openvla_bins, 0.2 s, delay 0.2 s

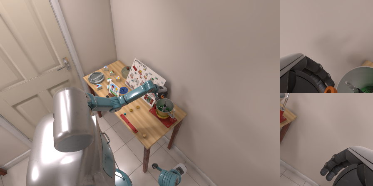R 191 436 844, -3 65 76, 84 -40 38, 40, tips 16 20 124, 24 75 125, 7 75 125. L 178 31 1252, 9 60 79, -82 50 -28, 15, tips 15 -33 123, 23 -62 124, 5 -63 125. Base. Camera 1211, 0 -66 -75

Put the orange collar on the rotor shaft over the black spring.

128 128 128 128 128 128 107 128 128 128 128 128 128 128 128 128 133 130 126 125 127 132 0 128 127 128 128 129 128 128 128 128 128 128 128
